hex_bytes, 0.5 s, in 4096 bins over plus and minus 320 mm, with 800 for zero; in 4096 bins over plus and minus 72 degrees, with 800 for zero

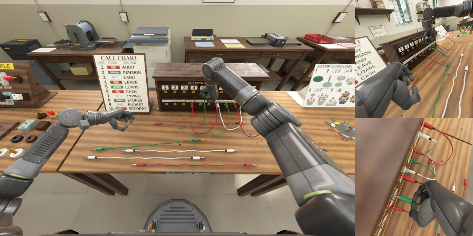R 154 439 567, -47 82 32, 85 52 -11, 0, tips 17 37 106, 19 53 108, 7 45 62, -10 43 56, -22 42 50. L -232 454 372, 52 85 0, -55 34 -77, 7, tips 18 -31 106, 18 -63 108, 6 -43 74, -10 -40 66, -22 -39 59. Base. Head 0 46. Camera 610, 0 73 68, 100 0 0

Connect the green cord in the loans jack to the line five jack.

8647EA81E800800800FFF7FF8257E68047E07EC8008008008008008008008008008088067FC800800800EC2800800800800800800800800800800800800800800800800800800800800
